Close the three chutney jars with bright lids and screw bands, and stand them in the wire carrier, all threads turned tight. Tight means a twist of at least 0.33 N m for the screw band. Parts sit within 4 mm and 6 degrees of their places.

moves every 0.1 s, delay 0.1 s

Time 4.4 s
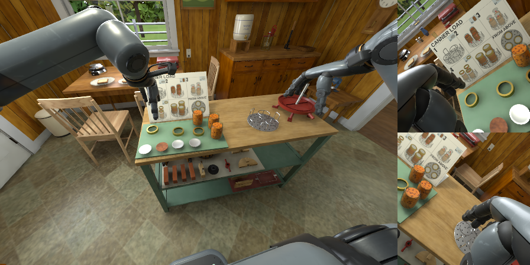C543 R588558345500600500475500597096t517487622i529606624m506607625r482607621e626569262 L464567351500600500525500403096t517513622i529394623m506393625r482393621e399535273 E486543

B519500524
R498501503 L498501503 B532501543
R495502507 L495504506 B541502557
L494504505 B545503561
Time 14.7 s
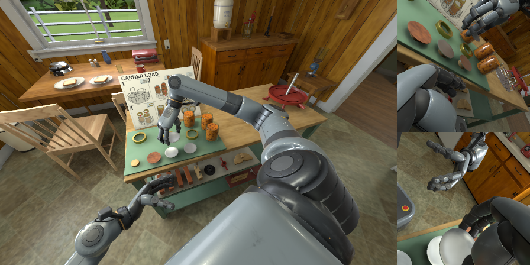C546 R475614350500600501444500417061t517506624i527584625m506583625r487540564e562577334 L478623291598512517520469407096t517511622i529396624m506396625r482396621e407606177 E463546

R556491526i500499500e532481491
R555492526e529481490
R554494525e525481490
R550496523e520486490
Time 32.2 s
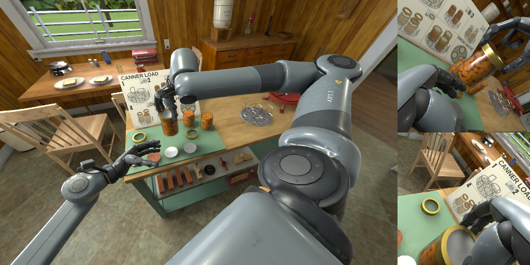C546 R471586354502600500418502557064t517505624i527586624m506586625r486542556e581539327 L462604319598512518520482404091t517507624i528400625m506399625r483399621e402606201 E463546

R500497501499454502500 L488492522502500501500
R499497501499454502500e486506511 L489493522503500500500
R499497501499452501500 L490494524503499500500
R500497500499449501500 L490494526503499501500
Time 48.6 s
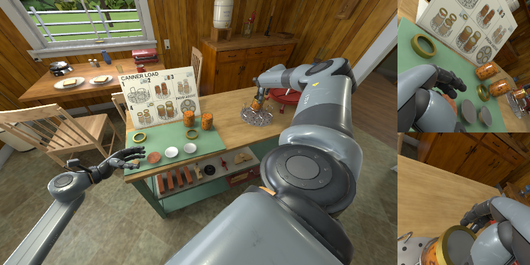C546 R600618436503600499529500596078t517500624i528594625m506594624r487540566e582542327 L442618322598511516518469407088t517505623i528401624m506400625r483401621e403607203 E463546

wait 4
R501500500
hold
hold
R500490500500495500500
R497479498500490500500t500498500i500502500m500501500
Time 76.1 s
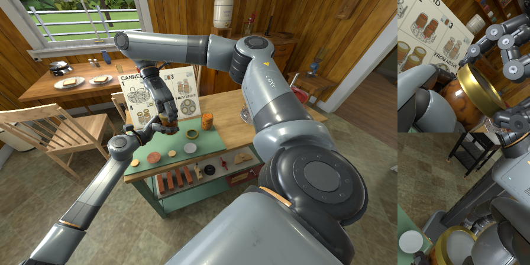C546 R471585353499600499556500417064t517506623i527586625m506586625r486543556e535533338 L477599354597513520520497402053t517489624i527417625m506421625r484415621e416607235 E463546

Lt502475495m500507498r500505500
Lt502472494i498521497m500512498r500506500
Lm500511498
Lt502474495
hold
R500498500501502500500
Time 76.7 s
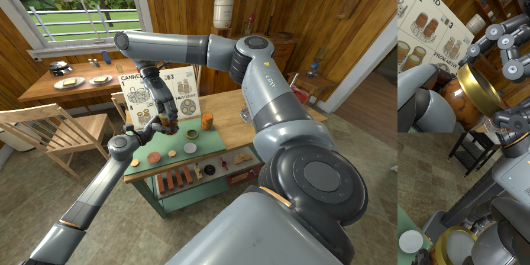C546 R471585353499600499556500417064t517506623i527586625m506586625r486543556e535533338 L477599354597513520520496402044t516483623i526421624m506423625r484417621e417607235 E463546

R500499500501515500500
R500499499500530500500
R501498500499543500500e526496499
R501498500499551500500
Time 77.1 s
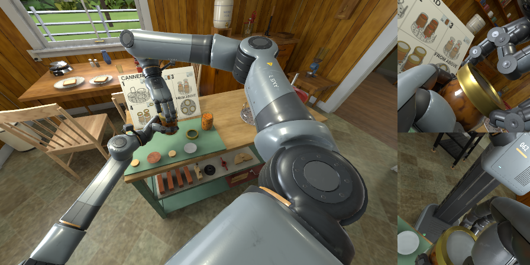C546 R471585353499600500536500407064t516506623i527586625m506586625r486543556e539533338 L477599354597513520520497402044t516483623i526422624m506423625r484417621e417607235 E463546

R501498499500555500500e543493494
R501498499500556500500 Lt504473494r500506499
R500498499499556500500e548490485
R500499500499556500500
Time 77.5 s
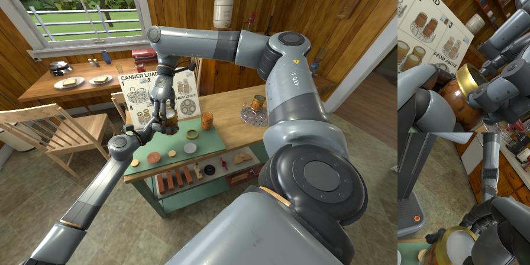C546 R471586353499600500468500405064t516506623i527586625m506586625r486543556e556530336 L477599354597512519520497402044t516483623i526422624m506423625r484417621e417607235 E463546

R500499500500554500500
R501499500500553500500
R501499500500549500500
R501500499500544499500e522495483
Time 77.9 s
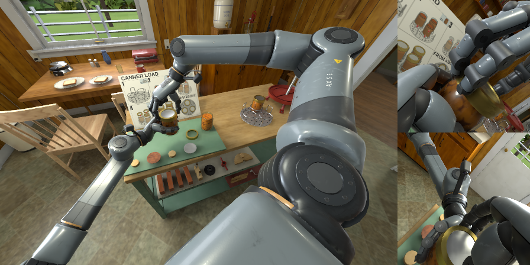C546 R471586353499600500405499468064t517506623i527586624m506586625r486543556e574527328 L478599354597512519520497402044t517483622i526422624m506423625r484418621e417607235 E463546

R500500499500541499500
R500500499500541500500
R500500499500541500500 L498499500
R501500499500543499500
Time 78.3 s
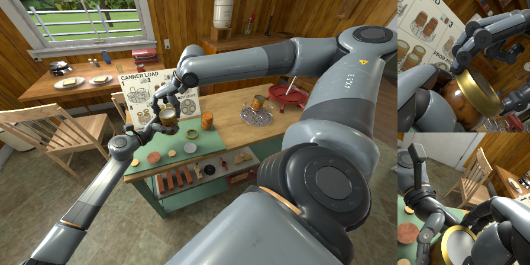C546 R471585353499600500405499531064t517506623i527586624m506586625r486543556e582526322 L478599354597512519520496402044t517483622i526422624m506423625r484418621e417607235 E463546

R500500499499546499500
R500500499499547499500
R500500499500543499500e472491514
R500500499500537499500
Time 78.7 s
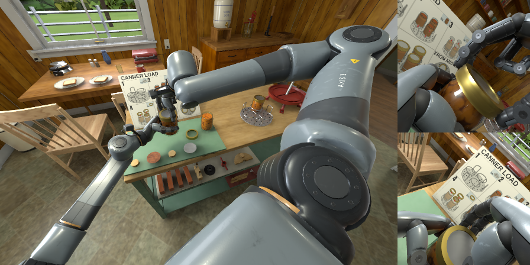C546 R471585353498600500445499584064t517506623i527586624m506586625r486543556e577526325 L477599354597512520520496402044t517484622i526422624m506424625r484418621e416607235 E463546

R500500499499530499500
R501500499499525499500
R501500499500522498500
R500500499500522499500e476492505
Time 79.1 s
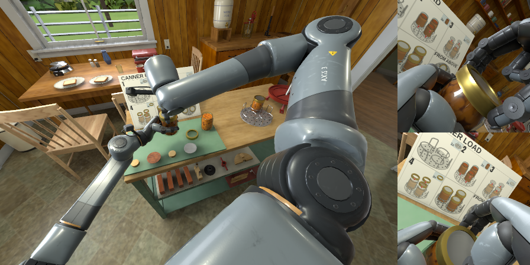C546 R471586353498600500491500600064t517506623i527586624m506586625r486543556e567523330 L477599354597513520520496402044t517484622i526422624m506424624r484418621e417607235 E463546

R500499499499523499500
R500499500499523499500
R500500500500523499500t506527498i499486500m499486497 Lt503474495i499518497r500505500
R501500500500522499500t509527498i500487500m499486497
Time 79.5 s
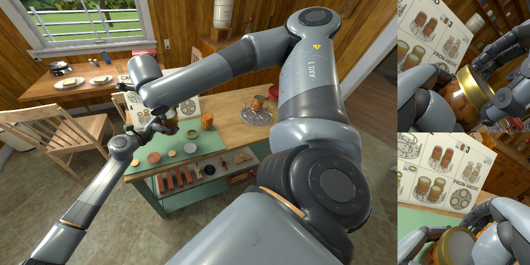C546 R471585353499600500524500597064t512506623i527586624m506587625r486543556e557520332 L478599354597513519519496402043t516483622i526423624m506424624r484419621e417607235 E463546

R500498499500496500500t512528498m499486497 L500500499500500500500
Lt504475496i499516498m500506498r500505499
Rm499489498
Rt504528497i499486499m499490498 L503499499
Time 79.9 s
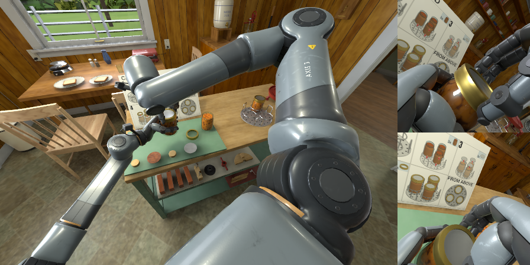C546 R472586353499600500528500596063t518505624i527586625m506584624r486543556e556521332 L477599354598512518518496402042t516483622i526423624m506426624r484420621e417607235 E463546

hold
Rt504532497i499484499m499488498 L499500499500500500500
Rm499488498
Rm499488498
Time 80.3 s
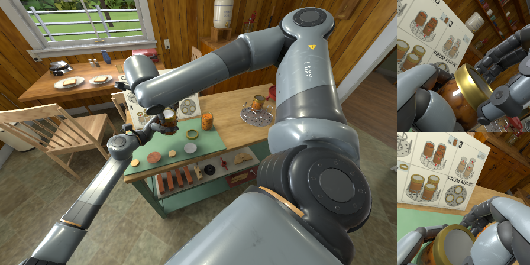C546 R472586353499600500528500596063t517505624i527586625m506584624r486543556e556521332 L477599354598512518518496402042t516483622i526423624m506426624r484420621e417607235 E463546

Rm499488498
hold
L500500499500500500500
hold
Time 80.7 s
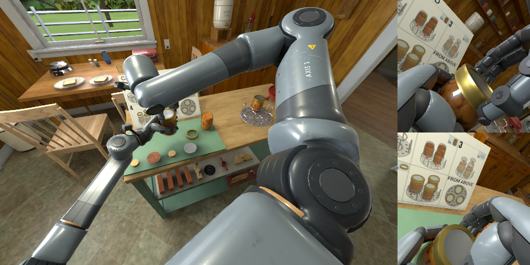C546 R471586353499600500528500596063t518505624i527586625m506584624r486543556e556521332 L477599354598511518518496402042t516483622i526423624m506426624r484420621e417607235 E463546

Rt503531496i499484499m499488498
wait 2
Rt503534495i499483498m499487497 Lt502486499i500509499m500504499r500502500
Ri499483498m499487497 Lt500499500i500501500m500501500r500501500
Ri499483498m499486497 Lt500501500i500499500m500499500r500499500
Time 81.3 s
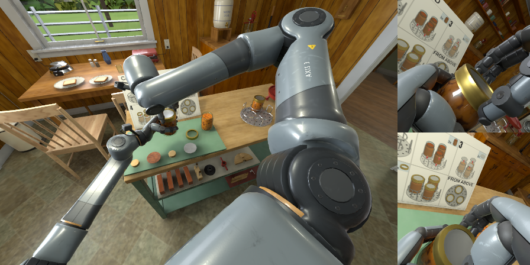C546 R471586353499600500528501596063t517506624i527586625m506584624r486543556e555521332 L477599354598511517518496402043t516483622i526423624m506425624r484420621e417607235 E463546

Rm499486497 Lt500501500i500499500m500499500r500498500
Ri499483499m499487497 Lt500501500i500499500m500498500r500498500
Lt500501500i500499500m500498500r500497500
Lt500508501i501493501m500489500r499492500
Lt501514501i501487501m500484500r499487500
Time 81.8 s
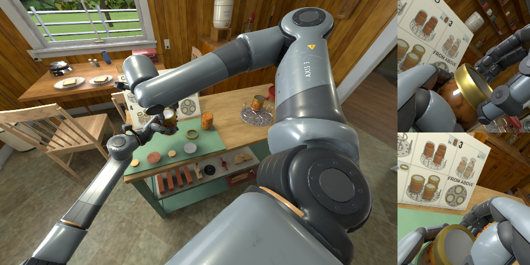C546 R471586353499600500528500596063t517506624i527587625m506584624r486543556e555521332 L477599353598511517518496402050t516487622i527418624m506422624r484416621e417607235 E463546

L500499500t501514501i501485500m500485500r499488500
Li501486499r500495500
Lt500503500i500495500r500499500
Li500502500
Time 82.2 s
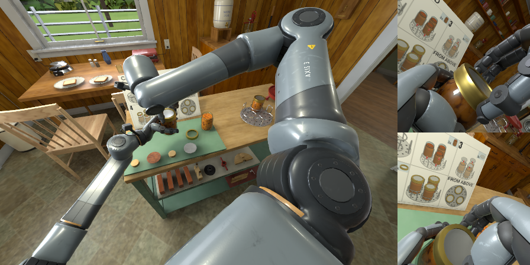C546 R471586353499600500528500596063t517506624i527587625m506585624r486543556e555521332 L477599354598511517518496402083t517502624i528400624m506405625r483404621e417607235 E463546

L498499498t500504500i500502501m500496500r500497500
L493498497498499501500t500504500
R500498500500498500500 L484497496496499501500i500499500
R500498500500493500500 L471496494494500499500r500499500
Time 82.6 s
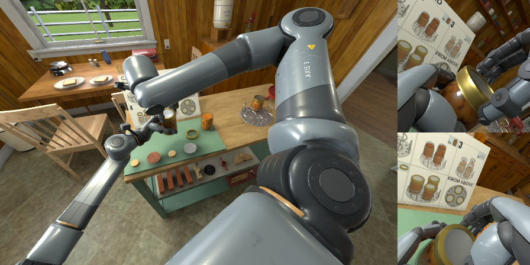C546 R471586353499600500528500596063t517506624i527587625m506585624r486543556e555521332 L475599353598513518519494402088t517506624i528401625m506402625r483402621e415606235 E463546

R500498499501485499500 L460495492492500498500
R500498499501477499500 L451494491490500498500
R505499501501475499500 L451497490490500498500
R514498505501481499500 L457506491491500499500
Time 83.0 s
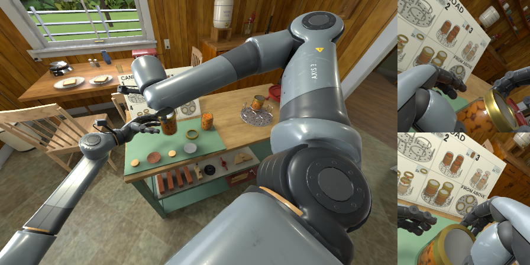C546 R471586353501600501502499600063t517506624i527587625m506585624r486543556e561522332 L456597350598512517519481404088t517506624i528401625m506401625r483401621e407601231 E463546

R527498510501488500500 L468512494492500499500
R541498517 L481513497494501499500
R552498521 L491510498
R556498522 L497505499499500500500
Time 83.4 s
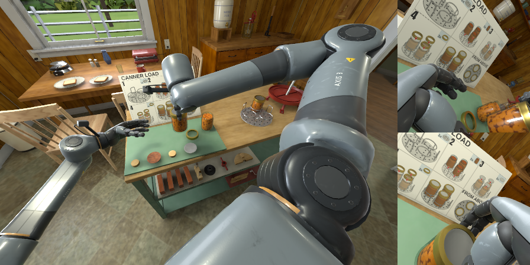C546 R482585358501600502487498599063t517506624i527587625m506585624r486543556e577526325 L445601347598512515518471406088t517506624i528401625m506401625r483401621e403598228 E463546

R556498522
R555499523 L500500499
R555500523
R556500523e527513464
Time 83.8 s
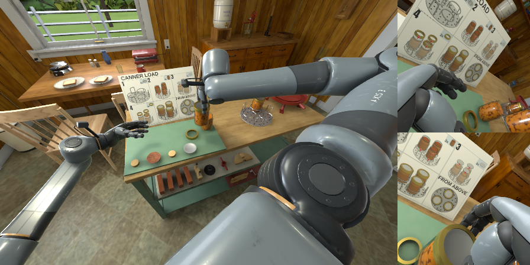C546 R510586370501600502487498599063t517506624i527587625m506585624r486543556e596531310 L443602347598512515518470406088t517506624i528401625m506401625r483401621e402598228 E463546

R556500523
R555500523
R556502523
R555501523
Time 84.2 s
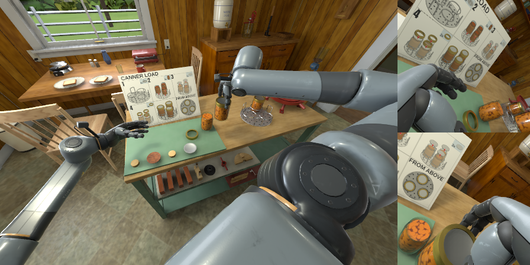C546 R535587381501600502487499599063t517506624i527587625m506584624r486543556e606536295 L443603347598512515518470406088t517506624i528401625m506401625r483401621e402598228 E463546

R555502523e507506483
R555503523e505507488
R556504523e503506493
R556505523t502533495i499482498
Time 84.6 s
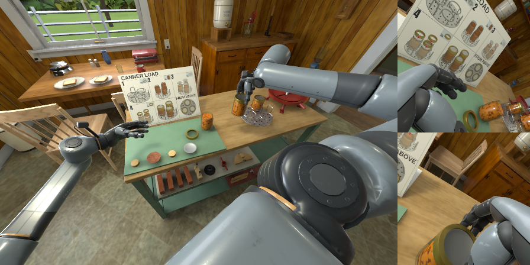C546 R559589391502600501487499599063t517506624i527587625m506585624r486543556e609538288 L443602347598512515518470406088t517506624i528401625m506401625r483401621e402598228 E463546

R555506523501500501500
R554508523
R554510523
R553513522e495500516
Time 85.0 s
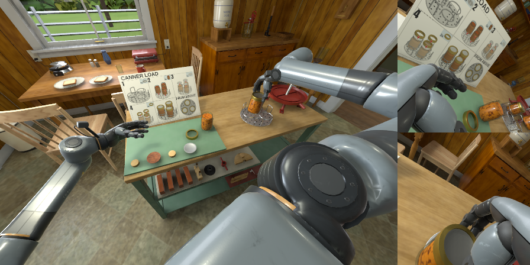C546 R584593402501600501487499599063t517506624i527587625m506585624r486543556e609538289 L443602347598512515518470406088t517506624i528401625m506401625r483401621e402598228 E463546

R549516520e494501518
R541520517e492499521
R529521512e492498518
R515518506
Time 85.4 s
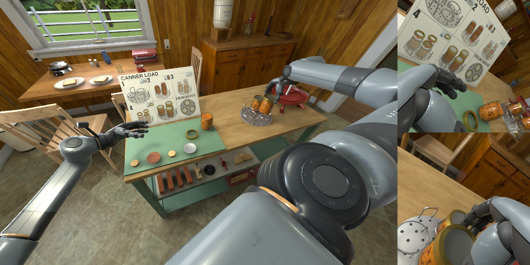C546 R604602410501600501487499599063t516506624i527587625m506585624r486543556e605537296 L443602347598512515518470407088t517506624i528401625m506401625r483401621e402598228 E463546

R505511503
R501504500
hold
hold
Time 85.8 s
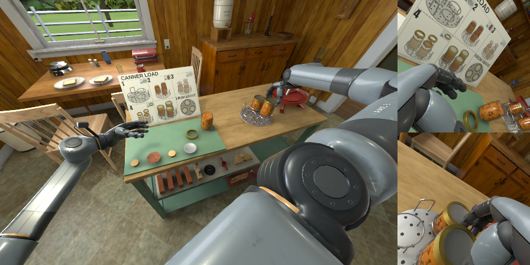C546 R607606412501600501487499599063t516506624i527587625m506585624r486543556e604537300 L443602347598512515518470407088t517506624i528401625m506401625r483401621e402598228 E463546

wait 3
R499498499
hold
R499497499
hold
